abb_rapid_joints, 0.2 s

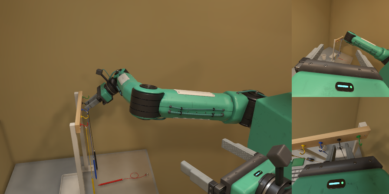R joints 103 3 100 97 134 81 -98, 604 -687 1294, 80 -15 -58, -19 -98 0, 31. L joints 58 29 -16 129 -93 65 7, 467 63 1541, 28 -96 -7, -96 -28 -1, 110. Torso joints 844. Camera 731 417 1895, -31 -83 -46, -94 35 0
T_ROB_R: MoveAbsJ [102.6,3.2,99.8,96.6,134.4,80.7,-97.9], vmax, fine, tool0;
T_ROB_R: g_MoveTo 31.0;
T_ROB_L: MoveAbsJ [58.0,29.4,-15.8,129.4,-92.7,65.4,7.2], vmax, fine, tool0;
T_ROB_L: g_MoveTo 110.0;
Set_torso [844.0];

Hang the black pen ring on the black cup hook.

T_ROB_R: MoveAbsJ [102.6,3.2,99.8,96.5,134.4,80.6,-97.8], vmax, fine, tool0;
T_ROB_R: g_MoveTo 34.5;
